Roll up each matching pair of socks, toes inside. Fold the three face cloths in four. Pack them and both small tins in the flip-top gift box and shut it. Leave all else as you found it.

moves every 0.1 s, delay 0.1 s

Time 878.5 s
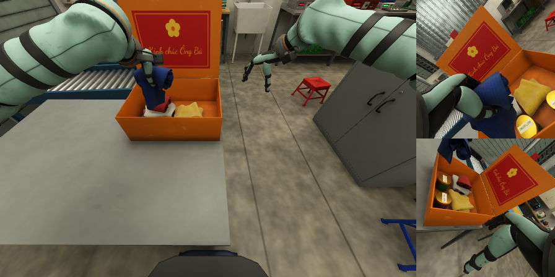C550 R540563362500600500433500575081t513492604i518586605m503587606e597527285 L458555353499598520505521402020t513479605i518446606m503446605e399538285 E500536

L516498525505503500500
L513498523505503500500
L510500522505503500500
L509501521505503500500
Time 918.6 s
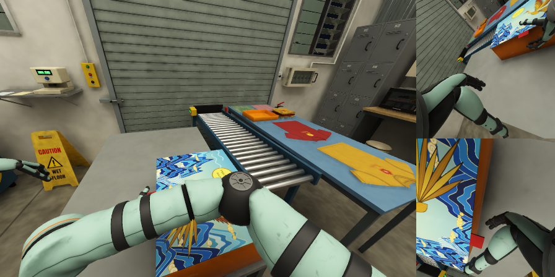C529 R459592316527507596487599496081t512490603i518589604m503589605e517554292 L389574308500600500458500409081t512511603i518411604m503411605e369543216 E491514

R494496482
R494496480e489500492
R496495482e491505493
R498493485e494505495
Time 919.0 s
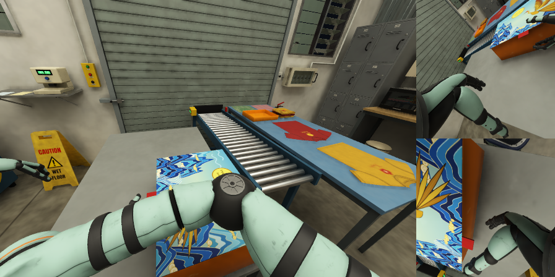C529 R456592308527507596487599496081t512490603i518589604m503590605e513553289 L389574308500600500458500409081t512511603i518411604m503411605e369543216 E491514

R501490490500500501500e498496498
R503487493499500502500e500487500
R504481495499500504500e504479502
R504476497499500506500e506474502
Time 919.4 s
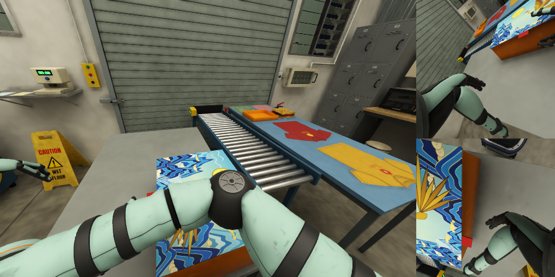C529 R455587304526509596485599495081t512490603i518589604m503590605e512550288 L389574308500600500458500409081t512511603i518411604m503411605e369544216 E491514

R504473497498500506500e509474502
R505471497497500507500e510479503
R505472497497500507500
R506473498498500507500
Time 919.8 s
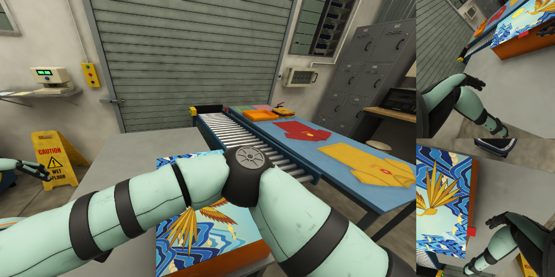C529 R457576303525515596475596492081t512490603i518589604m503590605e516538289 L389574308500600500458500409081t512511603i518411604m503411605e369543216 E491514

R509474499498500507500
R513475500498500507500
R518475501498501507500
R522474502498501508500
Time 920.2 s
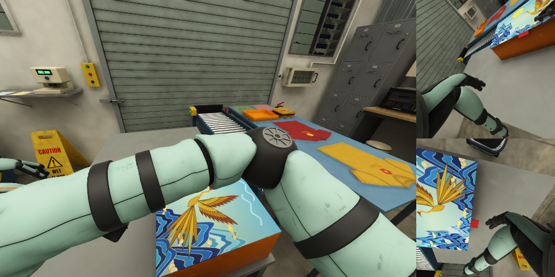C529 R461566303522521595465593488081t512490603i518589604m503590605e523531292 L389574308500600500458500409081t512511603i518411604m503411605e369543216 E491514

R525475504498500508500e530494511
R527477505498500508500e532497511
R527480505497501507500e531497509
R527482505497501507500e531499508
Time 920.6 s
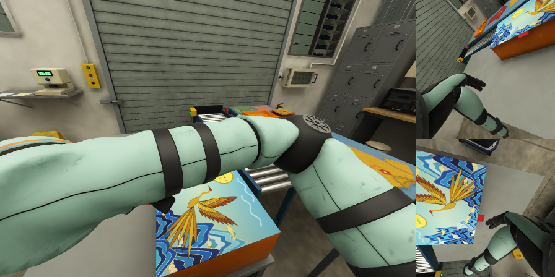C529 R471557306519526595453587485081t512490603i518589604m503590605e536528297 L389574308500600500458500409081t512511603i518411604m503411605e368544217 E491514

R528485506497501507500e532501507
R529486507497502507500e533502506
R531487506497502508500e535507506
R534489507497502508500
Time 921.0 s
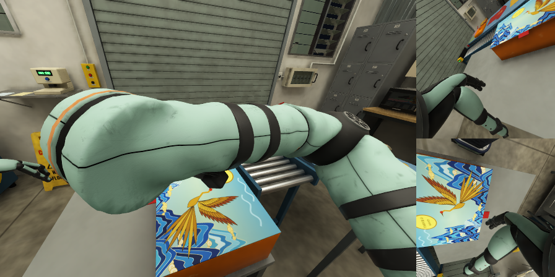C529 R483550308517533593444580482081t512490603i518589604m503590605e551526299 L389574308500600500458500409081t512511603i518411604m503411605e368543216 E491514

R535489508496502508500
R535489508496502508500
R536490508496502507500
R535490509496502507500
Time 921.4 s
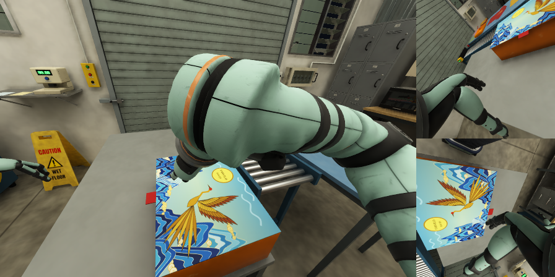C529 R498546312514540590433571479081t512490603i518589604m503590605e569530300 L389574308500600500458500409081t512511603i518411604m503411605e368543216 E491514

R533491508496502507500e533515495
R531492507496502507500
R528493507497502506500
R525493506498502505500
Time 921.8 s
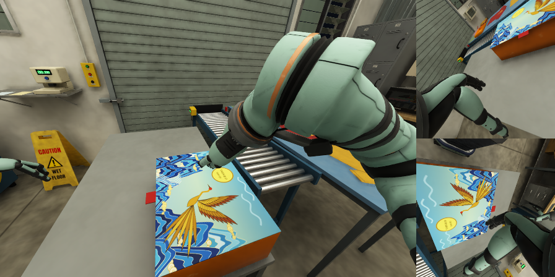C529 R510543315512547588426563476081t512490603i518589604m503590605e585535297 L388573308500600500458500409081t512511603i518411604m503411605e368543216 E491514

R520494504498501504500
R515496502498501503500
R508497501
hold
